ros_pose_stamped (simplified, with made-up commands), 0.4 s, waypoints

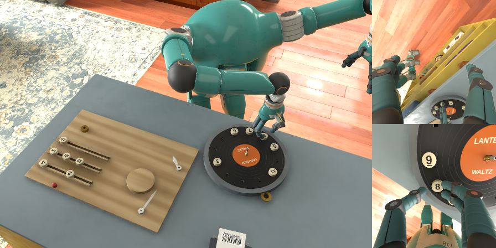R 440 18 58, 0 4 -100, 6 -100 -4, 29, tips 0 -24 145, 12 22 147, -12 22 147. L 370 381 186, 0 1 -100, 100 -2 0, 126, tips 0 75 145, 12 -74 147, -12 -74 146. Base. Camera 1119 -456 986, -64 16 -75, 24 97 0
right_pose: {position: {x: 0.4402, y: 0.0179, z: 0.0585}, orientation: {x: -0.999, y: -0.031, z: 0.001, w: 0.020}}
right_gripper: {position: 0.0287}
right_thumb: {thumb_x: 0.0000, thumb_y: -0.0235, thumb_z: 0.1455}
right_index: {index_x: 0.0115, index_y: 0.0224, index_z: 0.1466}
right_middle: {middle_x: -0.0115, middle_y: 0.0222, middle_z: 0.1467}
left_pose: {position: {x: 0.3702, y: 0.3814, z: 0.1857}, orientation: {x: -0.713, y: -0.701, z: -0.002, w: 0.001}}
left_gripper: {position: 0.1261}
left_thumb: {thumb_x: 0.0000, thumb_y: 0.0752, thumb_z: 0.1453}
left_index: {index_x: 0.0115, index_y: -0.0741, index_z: 0.1466}
left_middle: {middle_x: -0.0115, middle_y: -0.0737, middle_z: 0.1464}
base: {forward: 0.0000, left: 0.0000, turn_left: 0.000}

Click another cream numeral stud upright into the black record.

right_pose: {position: {x: 0.4388, y: 0.0280, z: 0.0473}, orientation: {x: -0.999, y: -0.031, z: 0.001, w: 0.044}}
right_gripper: {position: 0.0284}
right_thumb: {thumb_x: 0.0000, thumb_y: -0.0233, thumb_z: 0.1454}
right_index: {index_x: 0.0115, index_y: 0.0217, index_z: 0.1464}
right_middle: {middle_x: -0.0115, middle_y: 0.0226, middle_z: 0.1467}
left_pose: {position: {x: 0.3703, y: 0.3817, z: 0.1856}, orientation: {x: -0.713, y: -0.701, z: -0.002, w: 0.001}}
left_index: {index_x: 0.0115, index_y: -0.0733, index_z: 0.1462}
left_middle: {middle_x: -0.0115, middle_y: -0.0737, middle_z: 0.1463}
